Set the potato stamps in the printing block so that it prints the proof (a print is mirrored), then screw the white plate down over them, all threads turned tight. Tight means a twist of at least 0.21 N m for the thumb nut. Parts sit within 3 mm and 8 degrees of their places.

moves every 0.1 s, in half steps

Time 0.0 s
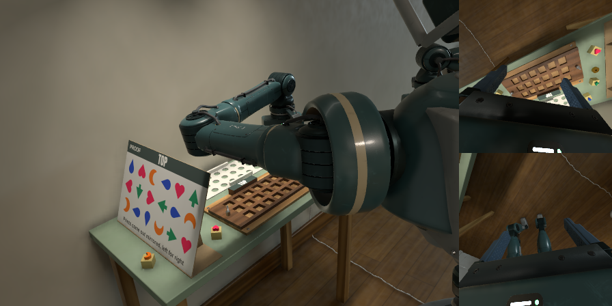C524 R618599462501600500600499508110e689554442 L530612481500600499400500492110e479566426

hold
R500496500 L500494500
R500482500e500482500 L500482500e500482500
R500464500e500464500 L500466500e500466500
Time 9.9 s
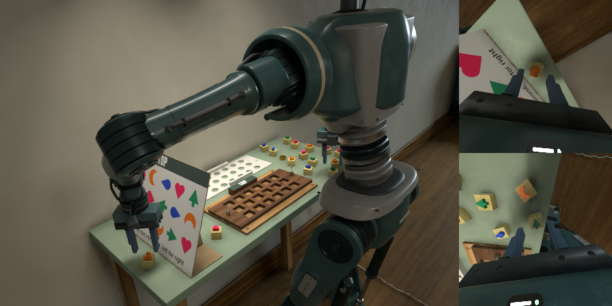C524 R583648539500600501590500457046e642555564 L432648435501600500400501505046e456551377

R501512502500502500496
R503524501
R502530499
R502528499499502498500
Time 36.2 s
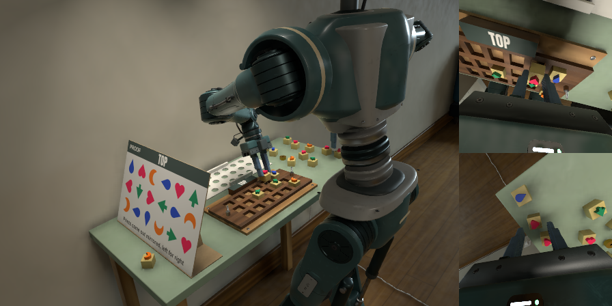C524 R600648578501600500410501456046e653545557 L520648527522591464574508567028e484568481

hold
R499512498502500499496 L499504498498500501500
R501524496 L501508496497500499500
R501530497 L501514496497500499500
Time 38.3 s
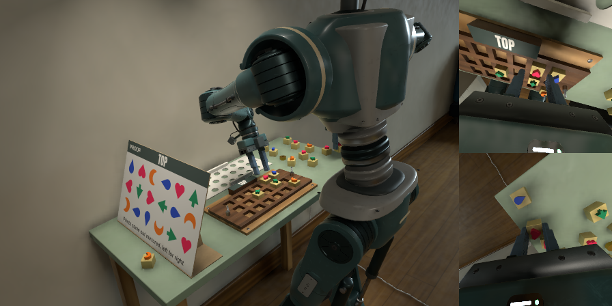C524 R600647577502600501410502456028e654545557 L517644529524590464571509569046e483567481

R460450467500492500500 L456422470501490504500
R439470451500492500500 L450422458499494504500
R425486441498492501500 L446422451497496505500
R417496435498492501500 L446426446498496507500
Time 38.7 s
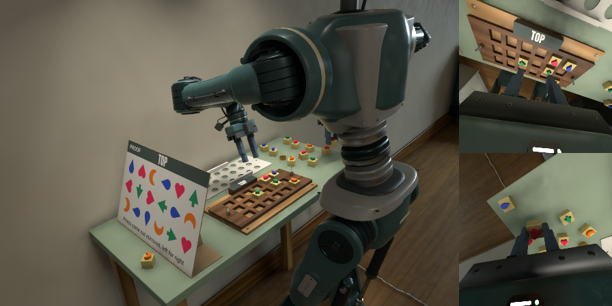C524 R588639568502600501413502451028e652547558 L507627521522591465567512573046e466556472

R416500433500492500500e451562525 L446428444498496507500e440448446
R417500435500492500500e443564525 L445432442499496504500e445448442
R417500435500492500500e434568522 L445432442501496502500
R416500433500492500500 L445434442502492499500
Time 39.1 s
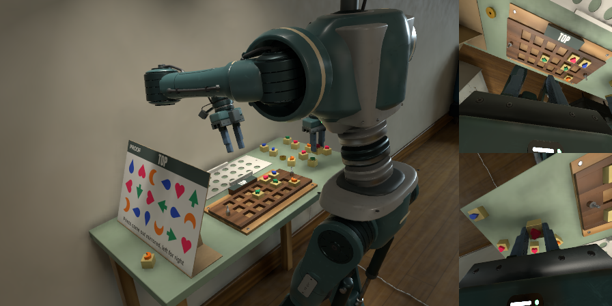C524 R570640553502600501416502446028e640561563 L495612508520592467564514575046e454545459

R416498433500492500500 L442438441504490499500
R419500434498492501500 L442444439506486498500
R417500435498492501500 L441446437508482497500
R417500435500492500500 L442450433508478497500e473474393
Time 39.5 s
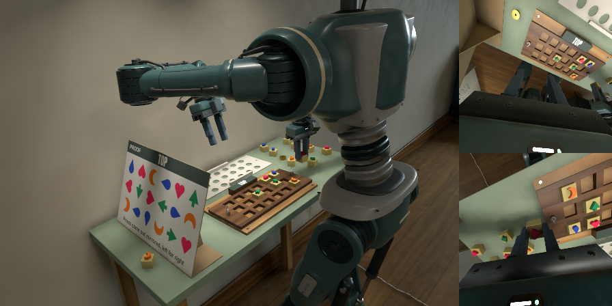C524 R552640539502600501419502441028e621576564 L482599495524593473556509582046e445539438

R416498433501492502500 L441452431506476500500e481476392
R416500433501492502500e394544487 L441456429506476500500e491480391
R417500435500492500500 L440464427504476501500e499484389
R418502437500492500500 L437476426504476501500
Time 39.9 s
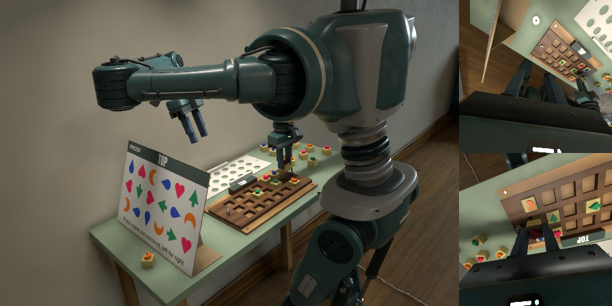C524 R534640525502600501423502436028e599586561 L469590480528595483540505592046e443535414

R420504436500492500500 L437488424505478503500
R433516444500492500500 L436504422504482505500
R452532463501492502500 L434516423503486503500
R472542480 L435526425503490503500
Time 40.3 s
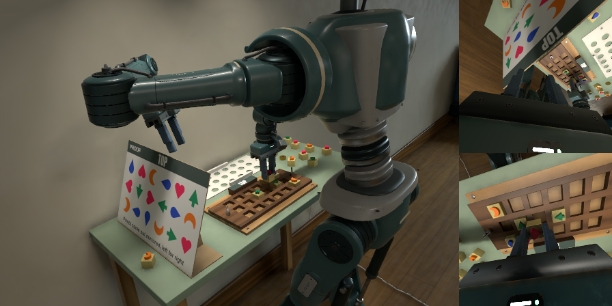C524 R520643513502600502427502432028e582591554 L455590463528596491527502596046e447536393

R489540491 L437534426504492505500
R499528498 L439546430504494507500
L442558435504494507500
L449570443503494509500
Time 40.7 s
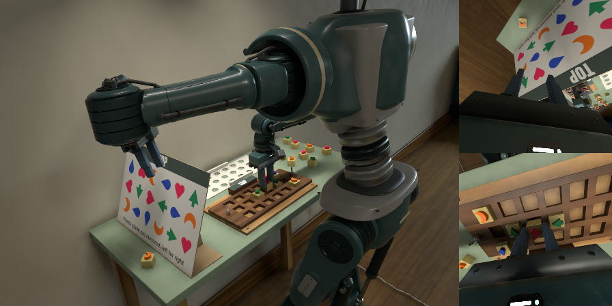C524 R519649512501600502427502431028e581593552 L444598450525597495522500598046e454539379

R500500500 L456580451504492511500
L463588460502492512500
L468594468503492514500
L475600475501490516500
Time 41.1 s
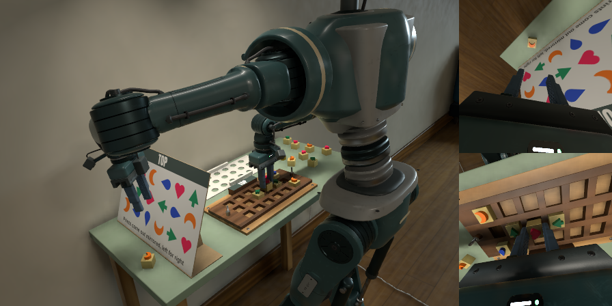C524 R519649512501600501427502431028e581593552 L434618439516599498516499599046e457542374

L481602481501490516500
L485598488501490516500e489512516
L489596493501490515500e485510524
L492578496500492513500e485516526
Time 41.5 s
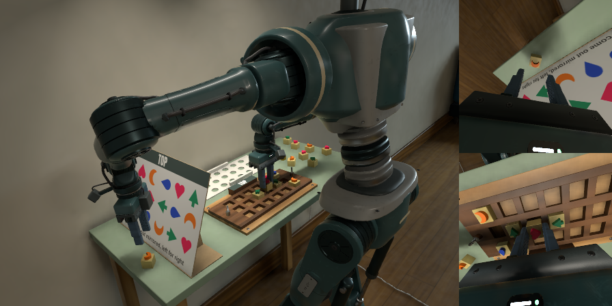C524 R519649512501600501427502431028e581593552 L431640436505600499508500600046e455544378

L495556497499494509500
L498530501500498506500
L500512500
hold
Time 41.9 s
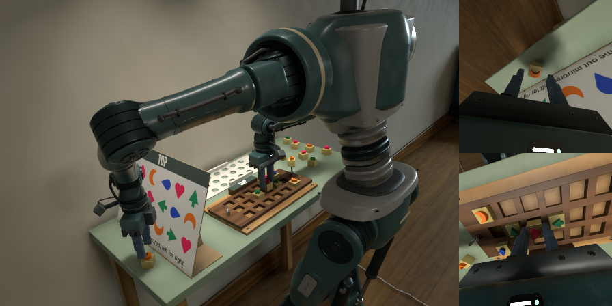C524 R519649512501600501427502431028e581593552 L430648435500600499506501600046e453547380

hold
hold
R500504500497500499500
R502508499497498497500
R502514499
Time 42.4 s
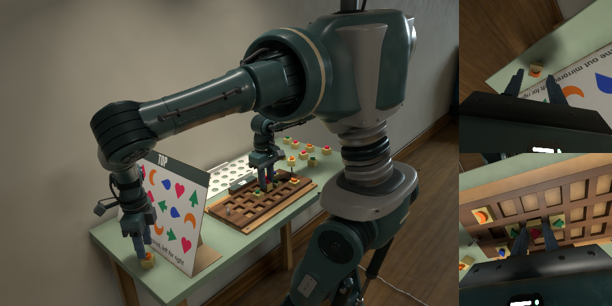C524 R519650512502600500428502431028e582593551 L430648435500600499506501600046e453547380

R500516500
R500518500
R500514500
R500510500
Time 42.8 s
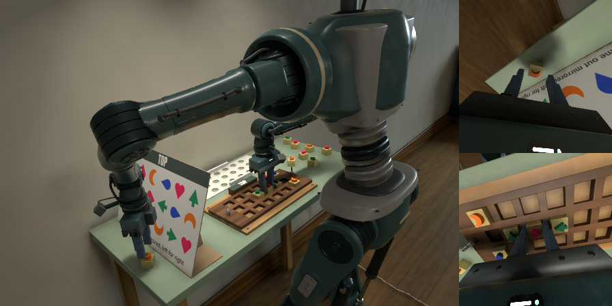C524 R519654512502600500428502431028e582594551 L430648435500600499506501600046e453547380

R500506500500500500509
hold
hold
hold
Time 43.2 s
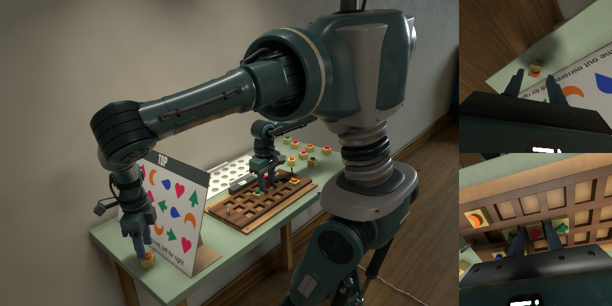C524 R519655512502600500428502431037e582594550 L430648435500600499506501600046e453547380

R500496500
R498480501
R501462502500500500509
R508452510
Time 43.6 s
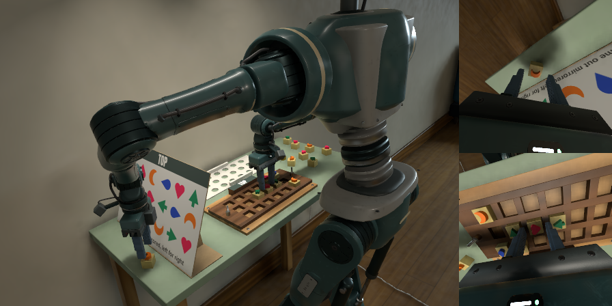C524 R519649512502600500428502431044e582593552 L430648435500600499506501600046e453547380

R520450523500498500500
R542466543500496500500
R561484564500494500500
R573496573500494500500
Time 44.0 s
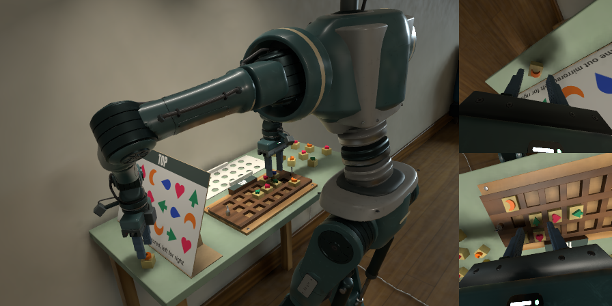C524 R529643523502600500430501428046e591588559 L430648435500600499506501600046e453547380

R576500576
R576500576500496500500
R576500576500494500500
R576502576502494499500
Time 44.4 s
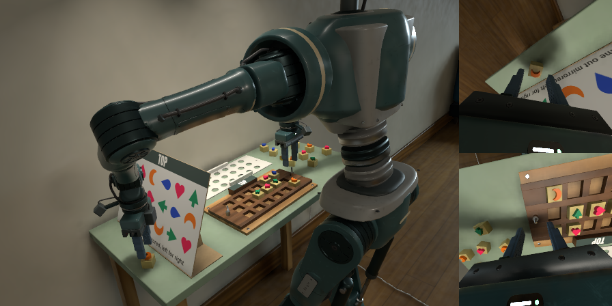C524 R546643539502600500433501426046e612579565 L430648435500600499506501600046e453547380

R577502578502494499500
R577500578500494500500
R574502576500496500500
R570508571500496500500
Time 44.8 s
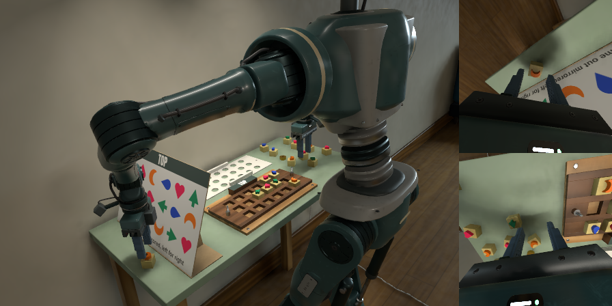C524 R562643556502600500436501423046e630568566 L430648435500600499506501600046e453547380

R563514563500496500500
R542522543502496499500
R520526521
R506520506500498500500
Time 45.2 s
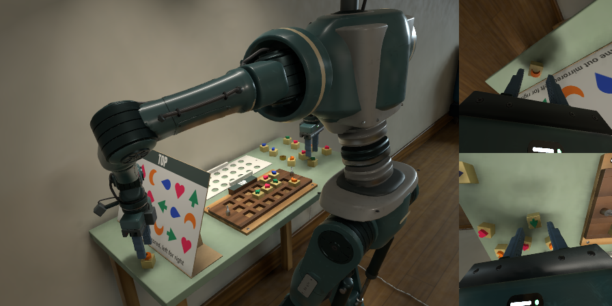C524 R569648564502600501438502422046e637563564 L430648435500600499506501600046e453547380

hold
R500500500
hold
hold
R502510499500506500496
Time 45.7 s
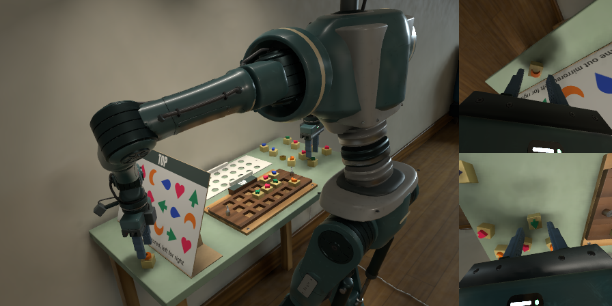C524 R570648564501600501438501422046e638563564 L430648435500600499506501600046e453547380

R503522497500510500500
R503530497500508500500
R502530499500506500500
R500524500
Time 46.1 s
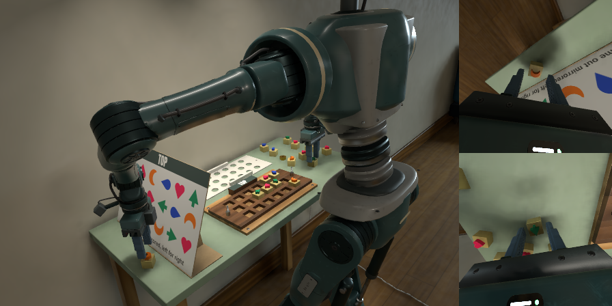C524 R570654564502600500433501426042e637566563 L430648435500600499506501600046e453547380

R500518500e492502503
R500512500
R498506501
hold
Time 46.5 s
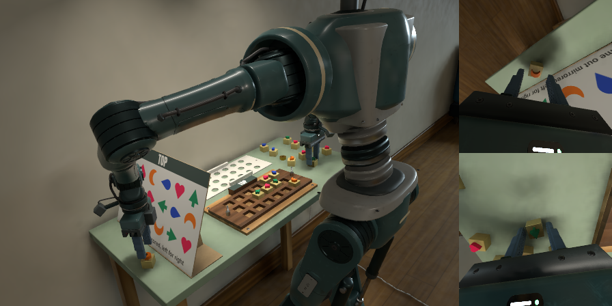C524 R570656564501600501433501426042e635566564 L430648435500600499506501600046e453546380

hold
R502500499500500500484
hold
R500500500
hold
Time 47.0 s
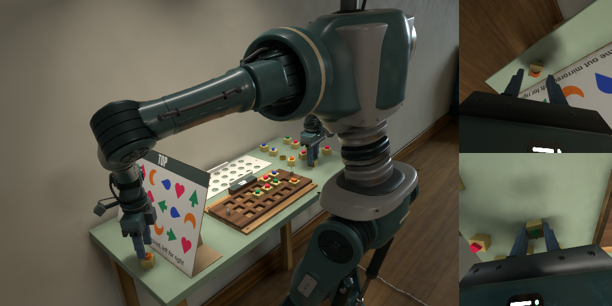C524 R570656564502600501433501426029e636566564 L430648435500600499506501600046e453546380

R500498500
R500482500
R498460501
R495440497
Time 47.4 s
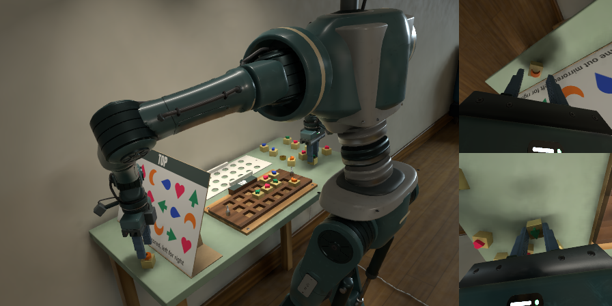C524 R570652564501600501433501426028e637564564 L430648435500600499506501600046e453546380

R491432492
R469442477500502500500
R446460457
R426480442500502500500
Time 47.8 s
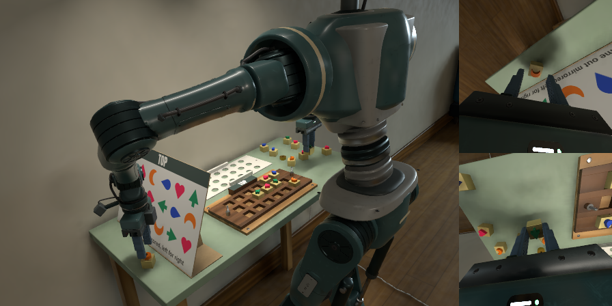C524 R564640559501600501432501426028e634564565 L430648435500600499506501600046e453546380

R417494435
R415498434500502500500
R416500433e403550501
R416500433500502500500e399544496
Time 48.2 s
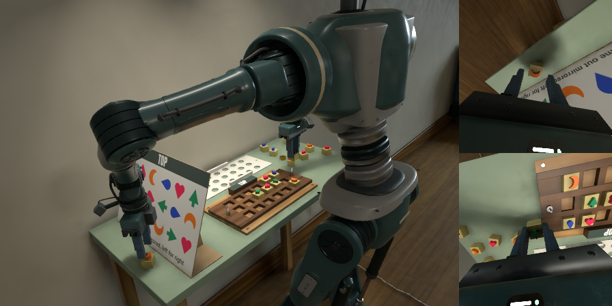C524 R546639544501600501431502427028e616575566 L430648435500600499506501600046e453546380

R415500434
R414500432500502500500
R415498434
R415498434500502500500
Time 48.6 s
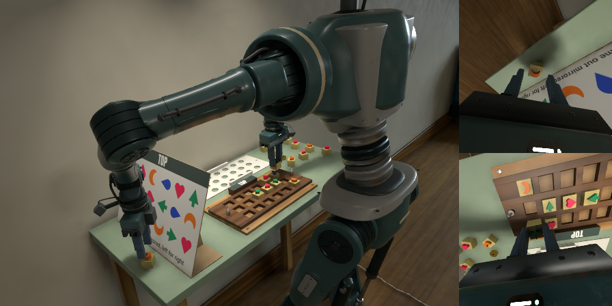C524 R530640532502600501430502428028e594584562 L430648435500600499506501600046e453546380

R415500434
R415500434500502500500
R415500434499504503500
R416500433
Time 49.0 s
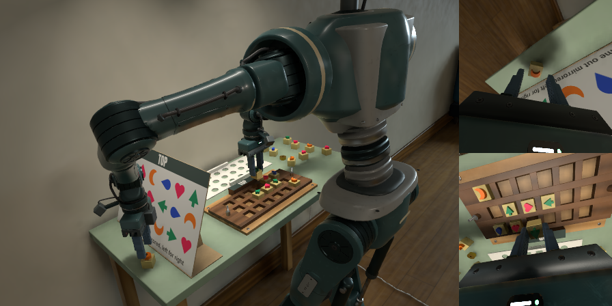C524 R511640517502600501429502429028e573588552 L430648435500600499506501600046e453546380

R415500434
R415502434500502500500
R420508438
R439524451501502502500
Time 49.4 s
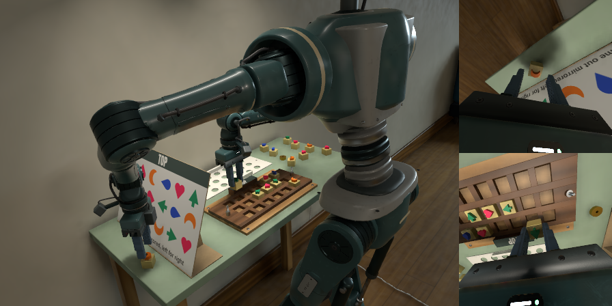C524 R491641501502600501428502431028e555587538 L430648435500600499506501600046e453546380

R460538469
R480542485
R494536496
R501522502
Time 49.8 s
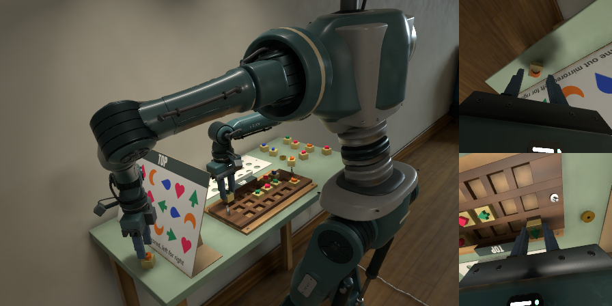C524 R486648497502600501428502431028e551588531 L430648435500600499506501600046e453546380

hold
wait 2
R500500500
hold
hold
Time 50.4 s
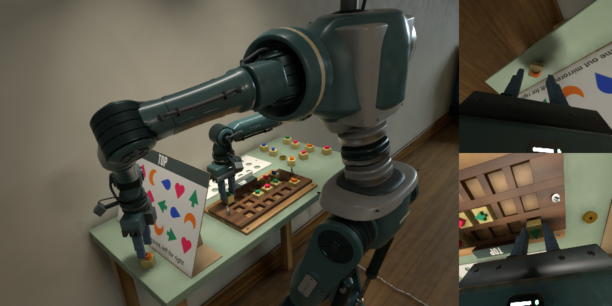C524 R486650497501600501428502431028e551588531 L430648435500600499506501600046e453546380

R501504497499500498500 L501512502500500500496
R503508497497502497500 L503524501
R501512497 L502530499500502500500
R500516500499500498500 L500528500
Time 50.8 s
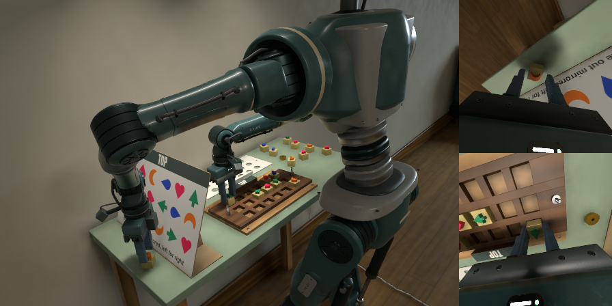C524 R486652497503600500427502432028e551589531 L431653435500600499507501600042e452548382

R500516500 L500524500
R500514500 L500520500
R500510500 L500514500
R500506500 L500506500
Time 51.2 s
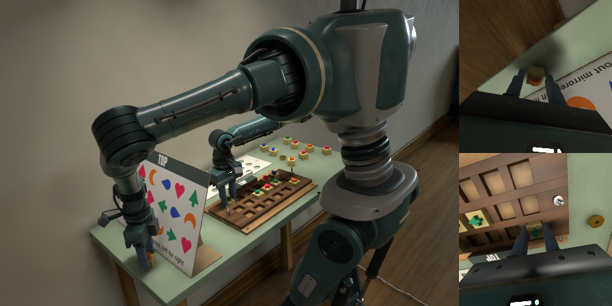C524 R486654497503600500427502431028e551589530 L431657435500600499507501600042e452550384

R500502500 L500502500
R500502500500500500509 L500500500500500500484
L500500500
hold
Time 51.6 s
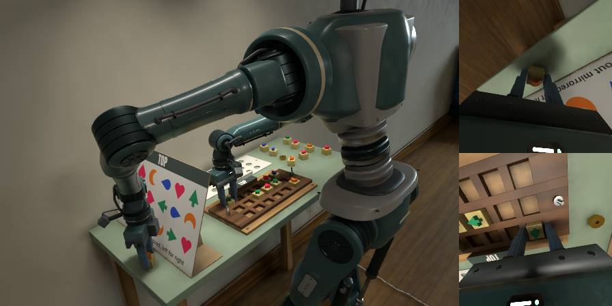C524 R486654497503600500427502431037e551589529 L431657435500600499507501600030e452550385

hold
R500496500 L500496500
R500482500 L500482500
R501466502500500500509 L500462500500500500497
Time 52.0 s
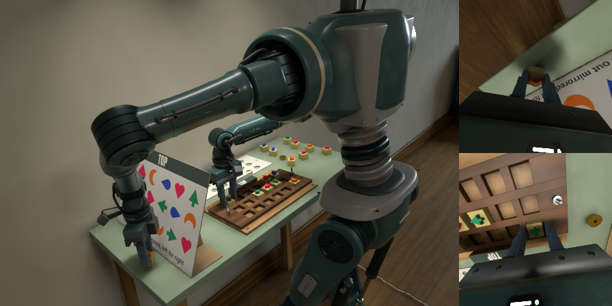C524 R486652497503600500427502431038e551589530 L431654435500600499507501600028e452549384

R506456511500498500500 L501434502500498500500
R514454523 L501412502500496500500
R531466549500496500500 L503400503499494498500
R547480571500496500500 L506398506499492498500
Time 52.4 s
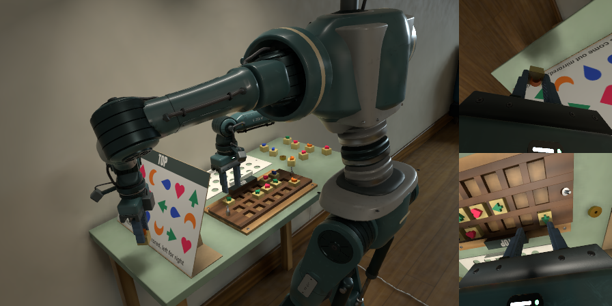C524 R491644504503600500429502430046e554587537 L431635436501600499504501600028e456544376

R555490583500496500500 L510398511497490499500
R558496584500496500500 L516400516497488499500
R558500586500496500500 L520402523500488500500
R556502587500496500500 L525404530500488500500
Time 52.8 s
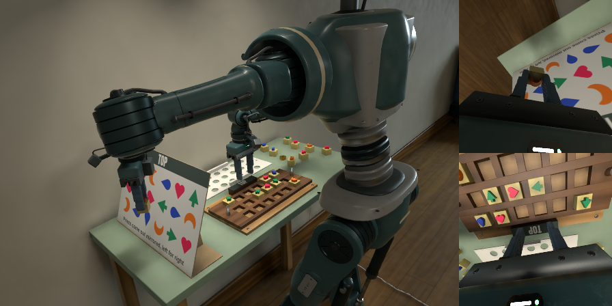C524 R503643522502600500431502428046e568586551 L435614440500600499495501600028e459541371

R556500587500496500500 L532410538502488499500
R556500587500496500500 L538416544502488499500
R558500586500496500500 L545424552502488499500
R558502584500496500500 L551432559502490499500e473486539
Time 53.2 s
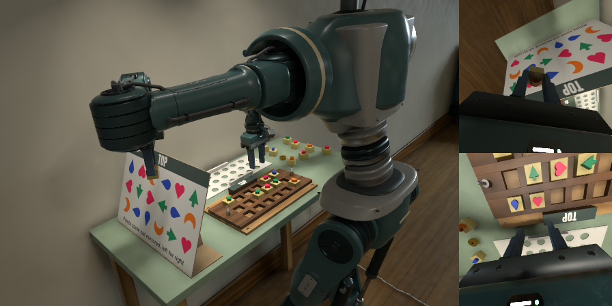C524 R515643541502600500433501426046e584582561 L443596450500600500486500599028e457539374

R556502585500496500500e570482525 L556442566503490501500e470482548
R556502585500496500500 L557452570503490503500e467480559
R558502586502496499500 L560466573501490504500
R556500587502496499500 L563482576499492504500
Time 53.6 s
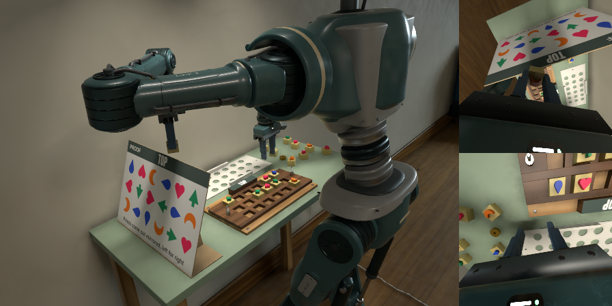C524 R527643559502600500435501424046e599578566 L456586465497600501479498598028e450535387

R556500587 L563506576496496508500
R556500587500496500500 L561526575494498508500
R558500586 L561540570494498508500e480500618
R558502586500496500500 L560546566495496510500e491500617
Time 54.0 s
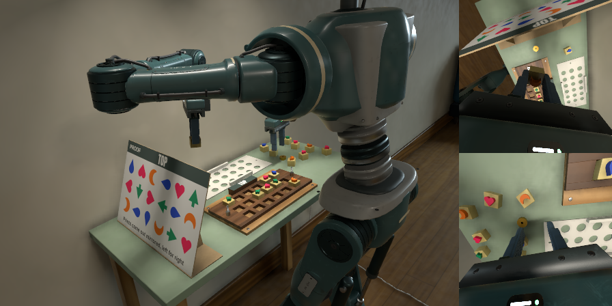C524 R540642578502600500437501422046e610572569 L469592481491600497477501597028e443534411

R556502587 L561550564495492510500e501508622
R556502587500496500500 L561550562494488508500
R554498587503496501500 L564550559494486508500
R558504584502496499500 L567552556494484508500
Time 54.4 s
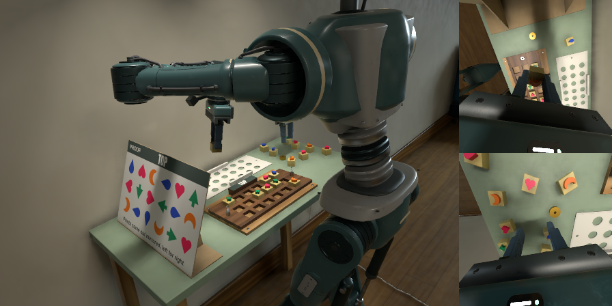C524 R552643596502600500440501420046e617568570 L483604494484598491468504595028e445538437

R554508581500496500500 L567552556494482506500
R548514575500496500500 L567554556495480504500
R532520551500496500500 L565554556499478504500
R517522526 L563558557503478503500
